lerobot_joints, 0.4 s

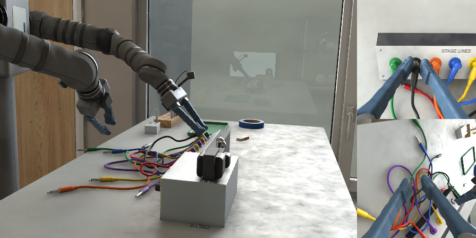R joints 80 91 -102 116 -67 52 -165, 411 -320 136, 22 69 -69, 38 59 71, 19. L joints 80 -7 -104 58 -146 56 42, 708 -176 94, 63 -26 -73, -46 -88 -9, 12. Camera 477 -1558 388, 11 98 -18, 99 -11 2
{"right_j1.pos": 79.9, "right_j2.pos": 90.5, "right_j3.pos": -101.7, "right_j4.pos": 116.3, "right_j5.pos": -67.1, "right_j6.pos": 51.7, "right_j7.pos": -164.7, "right_grip.pos": 15, "left_j1.pos": 80.4, "left_j2.pos": -6.6, "left_j3.pos": -104.1, "left_j4.pos": 58.3, "left_j5.pos": -146.4, "left_j6.pos": 55.6, "left_j7.pos": 42.4, "left_grip.pos": 10}

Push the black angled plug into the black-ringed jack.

{"right_j1.pos": 79.9, "right_j2.pos": 90.5, "right_j3.pos": -101.7, "right_j4.pos": 116.2, "right_j5.pos": -67.0, "right_j6.pos": 51.7, "right_j7.pos": -164.8, "right_grip.pos": 15, "left_j1.pos": 79.5, "left_j2.pos": -7.6, "left_j3.pos": -104.0, "left_j4.pos": 56.0, "left_j5.pos": -146.2, "left_j6.pos": 54.5, "left_j7.pos": 41.8, "left_grip.pos": 0}
